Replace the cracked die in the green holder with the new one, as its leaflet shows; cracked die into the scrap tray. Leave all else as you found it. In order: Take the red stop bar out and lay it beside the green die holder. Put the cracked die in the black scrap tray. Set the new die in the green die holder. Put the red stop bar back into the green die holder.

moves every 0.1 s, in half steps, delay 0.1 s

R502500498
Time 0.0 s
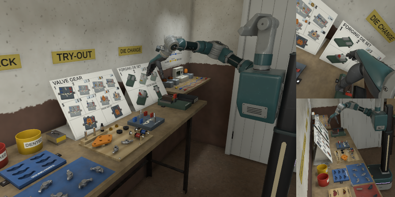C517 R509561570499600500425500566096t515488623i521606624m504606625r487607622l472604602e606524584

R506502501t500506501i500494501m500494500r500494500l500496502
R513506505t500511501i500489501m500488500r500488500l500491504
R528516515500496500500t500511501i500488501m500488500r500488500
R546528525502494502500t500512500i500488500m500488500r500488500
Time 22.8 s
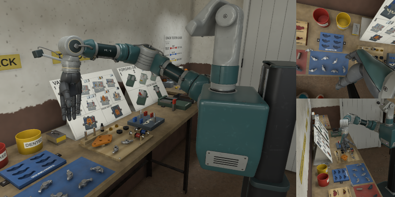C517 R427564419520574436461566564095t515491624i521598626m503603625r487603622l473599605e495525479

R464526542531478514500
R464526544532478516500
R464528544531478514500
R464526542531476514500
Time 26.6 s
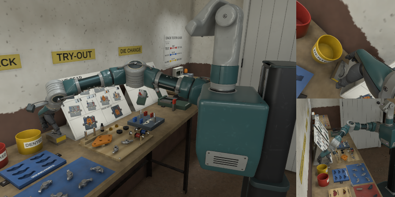C517 R390603464509599515418499557089t515494625i521596627m504601625r487600622l472600605e485542470

R507540503t500501499i500502499m500495500r500496500
R504528501t500503500i500499499m500495500l500498501
R504512499t500503500i500498499m500495500r500496500l500497501
Rt500504500i500497500m500495500r500496500l500497501
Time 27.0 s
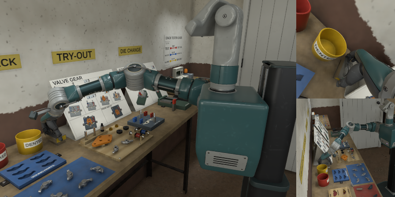C517 R391610465509599514418499558084t515498625i521598626m504596625r487597622l472598606e484545471

Ri500496500m499500500r500496500
Rt500503500i500495500m500501500r500495500l500496502
Rt500498500r500501500l500491502
Rt500506501m500498500r500499500l500495502
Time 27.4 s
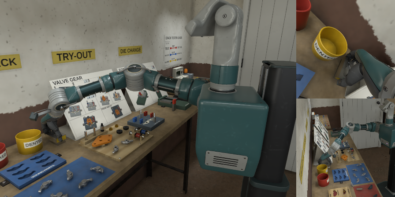C517 R391611465509599514418499558078t515501625i521594625m504595625r487593622l472593608e484545472

Rt501522500i500490501m500493500r500497500l500501500
Rt502537496i500482501m500489499r501495500
Rt502539494i500479500m500489499r501494500
Ri499478500m500488499l500499500
Rt502538494r500493500
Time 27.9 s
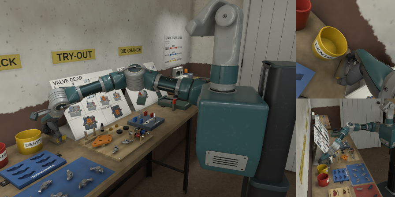C517 R391611465509599514418499558074t515504625i521593626m504593625r488594622l472592608e485545472

R499492496
R499478494i500478500
R500456490
R503430485
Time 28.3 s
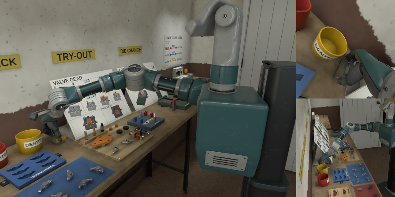C517 R391610465509599514418500558074t516504625i520593626m504593625r487593621l472590608e484545471

R522414477502496500500
R548418468502492500500t498538494
R571430459502488500500e536438536
R583438456500488500500e540440537
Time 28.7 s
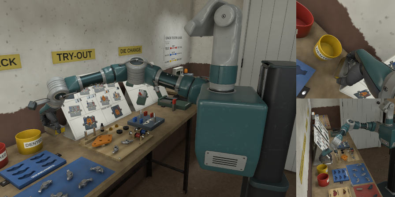C517 R393599462509598515417499556074t517504625i521593626m504593625r487593621l472590608e487536473

R586442460500486500500e545446540
R590448471500480498500e553456548
R593458495502472498500e564466564
R595472523502466498500e580482582
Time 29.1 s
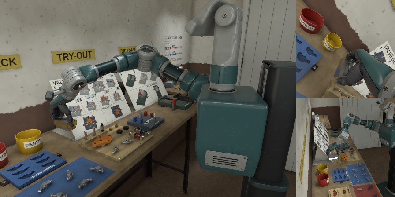C517 R411587453507599516411499546074t517504625i521593626m504593625r487593621l472590608e497525483

R593482546500460498500t497538494m501488499e593498593
R591490555500458498500e601512594
R587490556500458498500e606520587
R582492553502460500500e606526576
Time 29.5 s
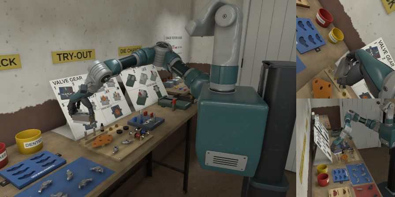C517 R429584461503598517402499522074t516504625i521593626m505593625r487593621l472590608e516523500

R570492543502466500500e592528559
R551492530502476500500e567522539
R528492515500486498500e539514521
R511492504e516506509
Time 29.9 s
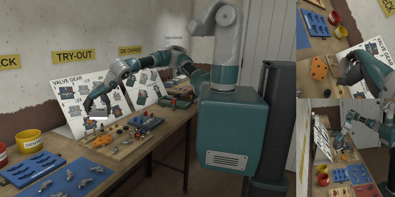C517 R443584471499598518400499499074t515504625i521593626m505593625r487593621l472590608e534528512

Re505502503
hold
hold
hold
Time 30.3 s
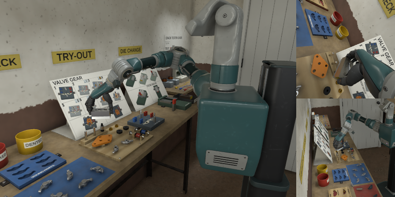C517 R444584471499598518400500496074t515504625i521593626m505593625r487593621l472590608e536529513

B500496495
B499489486
B499479475
B498471465
B497464456
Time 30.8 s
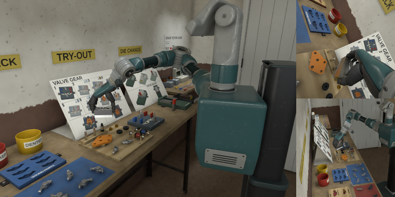C517 R448584478500598518400500499074t515504625i521593626m505593625r487593621l472590608e541529518

B496458448
B496453441
R501492494502498502500 B495448436
B494446432
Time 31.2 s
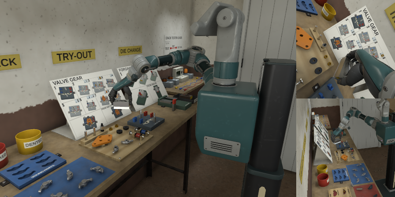C517 R464584504502598518401500511074t515504625i521593626m505593625r487593621l472590608e565529534

R501492496 B494444431
B494444430
B494445432
B494448435
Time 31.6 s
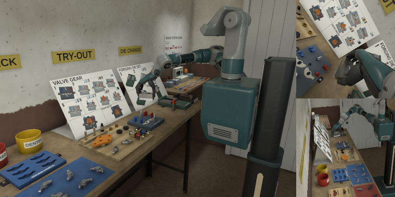C517 R501584545505598518405499531074t515504625i521593626m505593625r487593621l472590608e601529551

B495452440
B496457446
B497463453
B498470462
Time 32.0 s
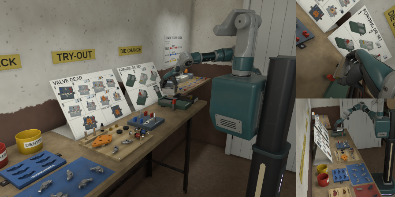C517 R536583571508598516412499547074t515504625i521593626m505593625r487593621l472590608e636529560

B498477471
B499485482
hold
hold
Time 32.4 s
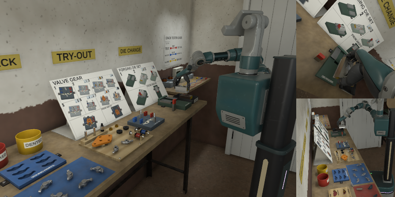C517 R556584582509598516416499555074t515504625i521593626m505593625r487593621l472590608e654529563

hold
hold
hold
hold
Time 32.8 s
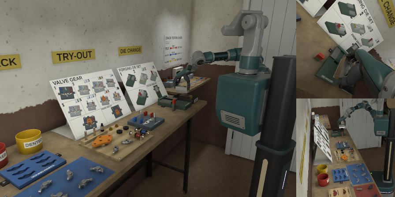C517 R555584582510598516416499554074t515504625i521593626m505593625r487593621l472590608e654529563

hold
hold
hold
R499502496
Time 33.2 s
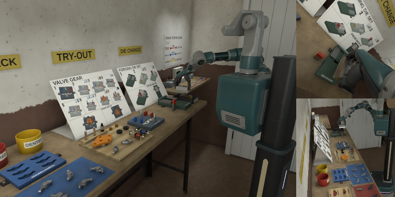C517 R556584582509598516416499555074t515504625i521593626m505593625r487593621l472590608e655529563

R499512496
R499534496502500498500
R497548496504500497500
R497560495504500497500
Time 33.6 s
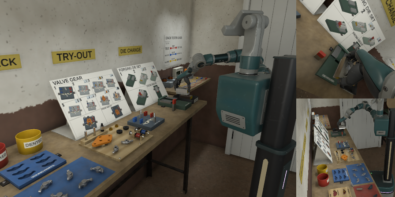C517 R556589582510598516416500555074t515504625i521593626m505593625r487593621l472590608e654531563

R497556495504500499500
R499542494504500499500
R499524496
R499508496
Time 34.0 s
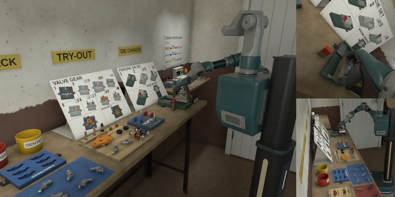C517 R555600582511598518416499555074t515504625i521593626m505593625r487593621l472590608e652535565

hold
hold
hold
R498502498
R492510502502500498500
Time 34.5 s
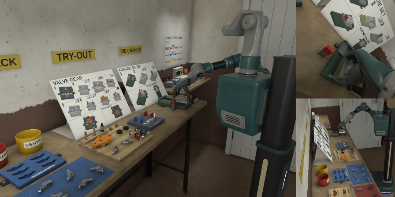C517 R555601582511598518416499555074t515504625i521593626m505593625r487593621l472590608e652536566

R487512507
R482504510e480498504
R478498511e476494503
R476498511e474496503
